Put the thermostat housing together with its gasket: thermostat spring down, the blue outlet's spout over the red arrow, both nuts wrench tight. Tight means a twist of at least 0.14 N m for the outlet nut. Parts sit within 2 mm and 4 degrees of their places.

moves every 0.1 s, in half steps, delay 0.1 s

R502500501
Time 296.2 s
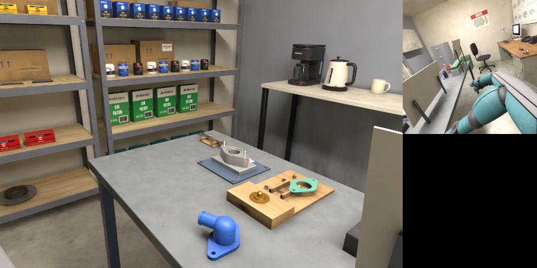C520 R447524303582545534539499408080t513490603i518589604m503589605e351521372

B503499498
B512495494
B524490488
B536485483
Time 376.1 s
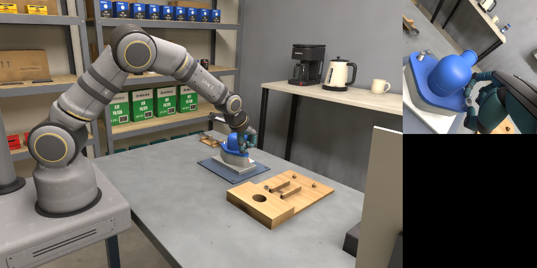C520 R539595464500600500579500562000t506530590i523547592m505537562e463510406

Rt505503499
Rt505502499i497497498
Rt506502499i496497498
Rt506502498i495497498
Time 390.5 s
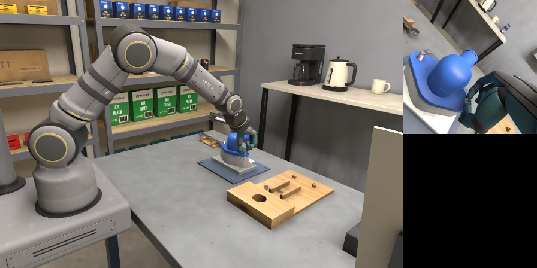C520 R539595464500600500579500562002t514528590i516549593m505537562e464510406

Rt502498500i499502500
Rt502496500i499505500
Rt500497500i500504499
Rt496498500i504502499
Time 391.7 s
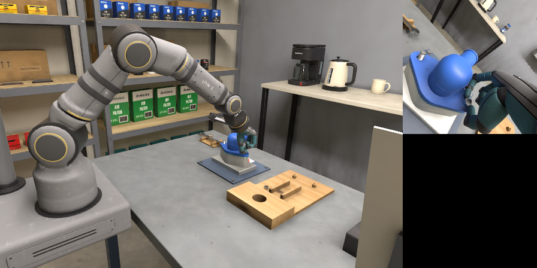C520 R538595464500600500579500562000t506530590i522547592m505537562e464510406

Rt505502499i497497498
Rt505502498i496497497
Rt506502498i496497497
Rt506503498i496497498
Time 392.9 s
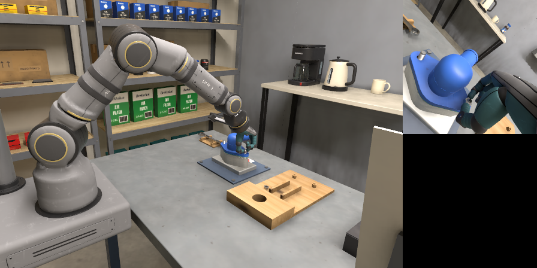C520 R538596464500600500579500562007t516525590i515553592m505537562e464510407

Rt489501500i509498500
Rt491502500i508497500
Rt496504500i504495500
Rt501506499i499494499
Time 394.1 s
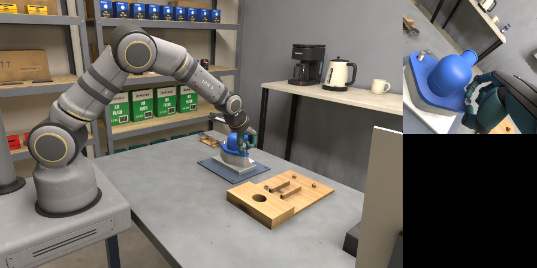C520 R539595464500600500579500562002t511528591i519549593m505537562e464510406

Rt505503498i498496498
Rt504504498
Rt502499500i499500499
Rt502497500i499503499
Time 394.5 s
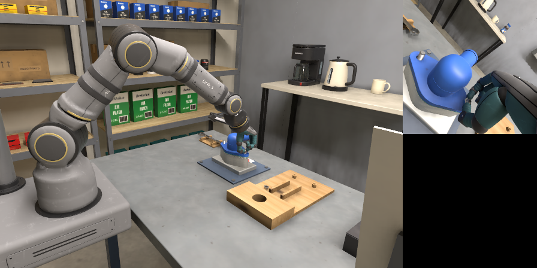C520 R539595464500600500579500562002t515528590i516549593m505537562e464510406

Rt502496500i499505499
Rt499497500i500504500
Rt494499500i504501500
Rt490501500i508498500
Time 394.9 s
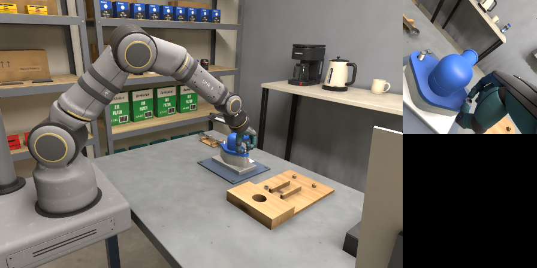C520 R538596464500600500579500562008t516525590i515554592m505537562e464510407

Rt489502500i509496500
Rt493503500i505496500
Rt499505500i501495500
Rt503506499i497494498
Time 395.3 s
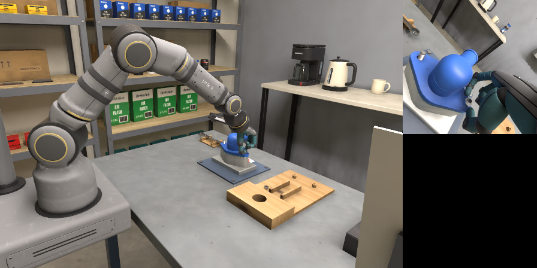C520 R538595464500600500579500562004t505527590i524550592m505537562e464510406

Rt505506499i496493498
Ri497496499
Rt504503499
Rt505503499i497497498
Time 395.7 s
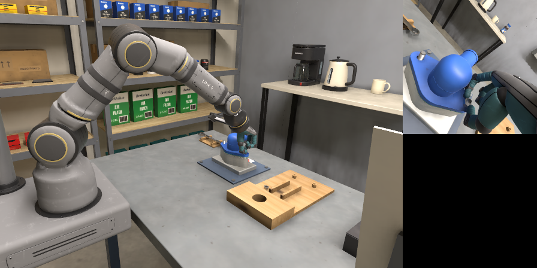C520 R538595464500600500579500562000t507530590i522547592m505537562e464510406

hold
Rt505503499i497497498
Rt505503498
Ri497496498
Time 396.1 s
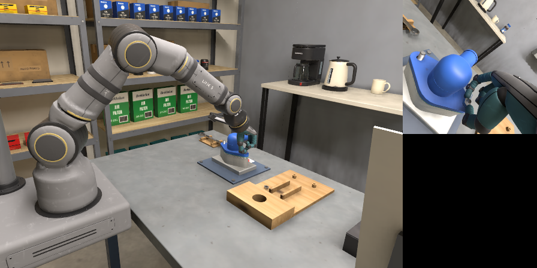C520 R539595464500600500579500562001t509529591i521548593m505537562e464510406

Rt504503498
hold
Rt501498499i500502499
Rt500497499i501504499
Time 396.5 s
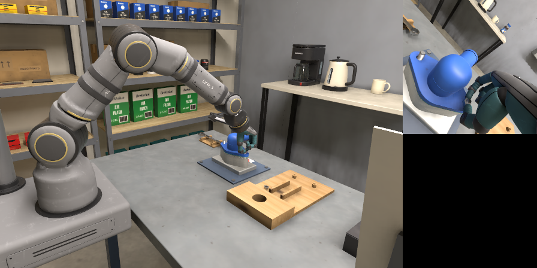C520 R539595464500600500579500562002t512528590i518549593m505537562e464510406

Rt499497500
Rt497498500i503502500
Rt494500500i505499500
Rt493501500i505498500
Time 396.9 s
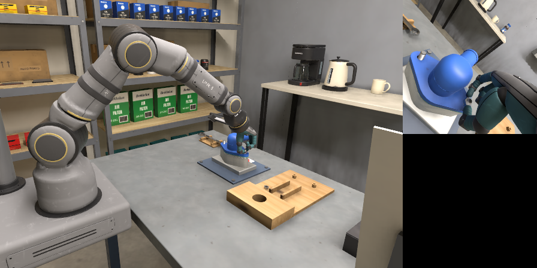C520 R538596464500600500579500562007t511525590i520553592m505537562e464510407

Rt495502500i503497500
Rt499503500i500496500
Rt503506500i498494499
Rt505507499i497493498
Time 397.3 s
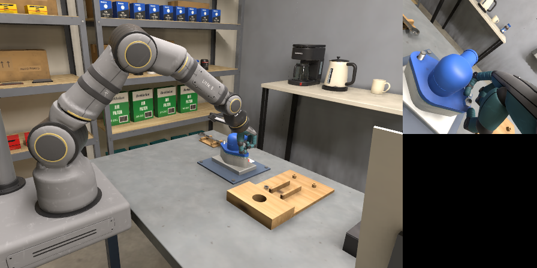C520 R538595464500600500579500562002t505528590i524549592m505537562e464510406

Rt505505499i497495498
hold
Rt503503499
Ri497497498
Rt503503499
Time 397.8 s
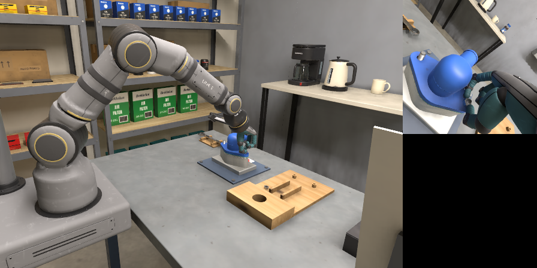C520 R538595464500600500579500562000t508530590i523547592m505537562e464510406

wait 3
Rt503503499
Rt500499500i500500499
Rt498497500i502503500
Rt497496500i502504500
Ri502503500
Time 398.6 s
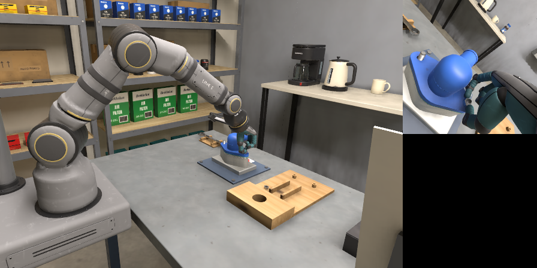C520 R538595464500600500579500562002t507528590i523549592m505537562e464510406

Rt498499500i502501500
Rt498500500
Ri501499500
Rt500502500i500498500
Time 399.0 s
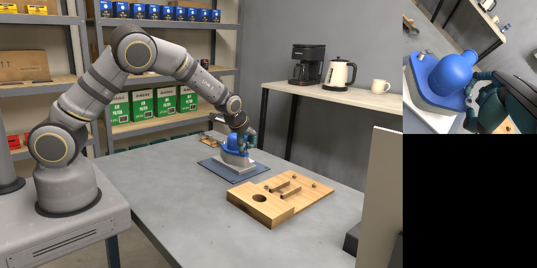C520 R539596464500600500579500562005t504526590i525551592m505537562e464510406

Rt503504499i498495499
Rt505506499i496493499
Rt505505499
Ri497496499
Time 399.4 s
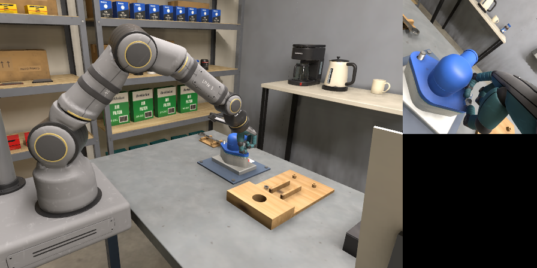C520 R539595464500600500579500562000t507530590i523546592m505537562e464510406

hold
hold
hold
Rt503503499i498497498
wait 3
Ri498496498
Rt500502499i499498498
Rt498498499i502501499
Rt496497500i503503500
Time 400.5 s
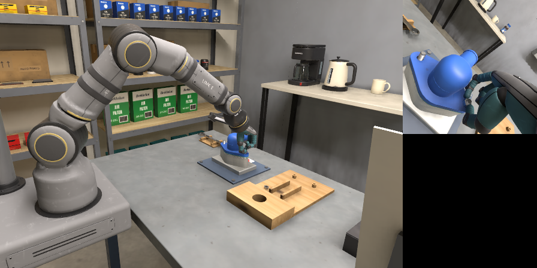C520 R538595464500600500579500562000t508530590i522547592m505537562e464510406

Rt499496500i502504500
Rt503497500i498504500
Rt507497500i494504500
Rt508498500i493503500
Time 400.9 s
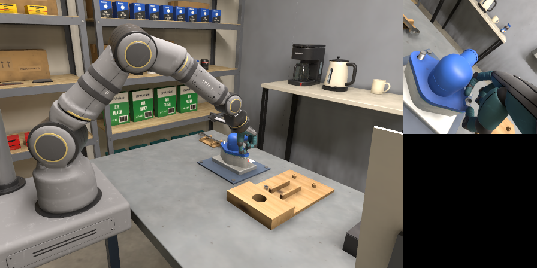C520 R539596464500600500579500562006t509526590i521552592m505537562e464510406

Rt499500500i501500500
Rt501499501i499501500
Rt502499500i497502499m500499501
Rt504499500i495500499
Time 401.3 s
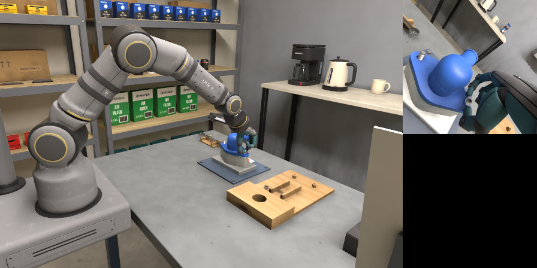C520 R539595464500600500579500562008t511525590i519554592m505537562e464510406

Rt502505500i497495500
Rt501505500i499495500
Ri500495500
Rt500498500i500499500
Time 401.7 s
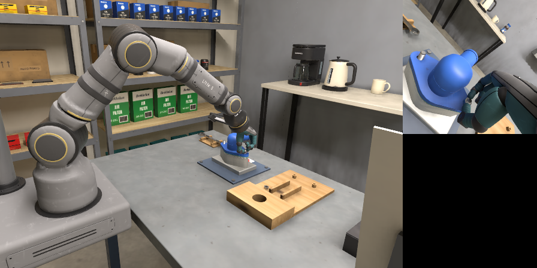C520 R539595464500600500579500562004t514527591i515550592m505536563e464510406

Rt500500499i500497498m500500499
Rm500500497
Rt500502499
Ri500498499m500500497
hold
Rm500500498
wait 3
Ri501497499
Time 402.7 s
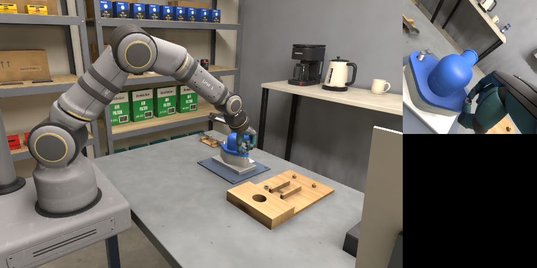C520 R539595464500600500579500562004t514527590i516550592m505537557e464510407

Rm500501499
hold
Ri500497499
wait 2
Rt500503499m500500501
Rt500499500i500503500m500500502
Rt500497500i501505500
Rt498497500i503504500m500500502
Rt494499500i506501500m500500502
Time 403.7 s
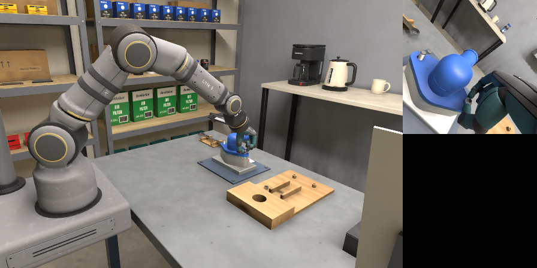C520 R538596464500600500579500562008t514525590i516554592m505537559e464510406

Rt491501500i508497500m500500502
Rt491502500i507496500m500500502
Rt496503500i503496500
Rt501505500i499495499
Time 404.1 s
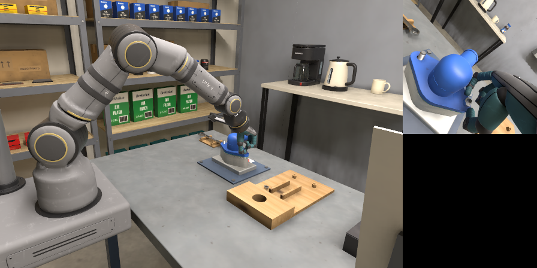C520 R538595464500600500579500562004t504527590i525550592m505537561e464510406

Rt504507499i496494498m500500501
Rt505505499
hold
Rt504502499i498497499
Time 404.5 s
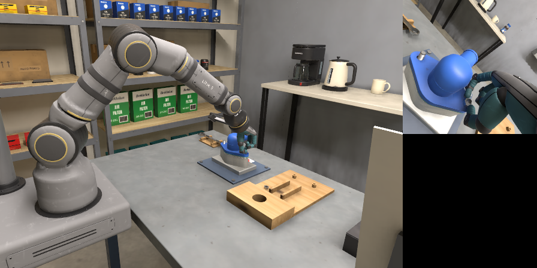C520 R539595464500600500579500562000t507530590i522547591m505537562e464510406

Rt504502499i497497499m500501501
Rt505502499i496498499
Rt505502498i496498498
Rt506502498i497497498
Ri497497498
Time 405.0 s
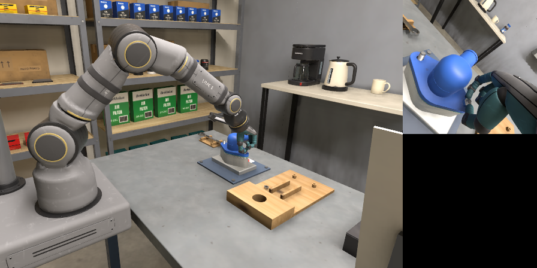C520 R539595464500600500579500562001t510529590i519549592m505538563e464510406

Rt505503499
Rt503499501i499501500
Rt502498501i499503500
Rt501496500i499505500
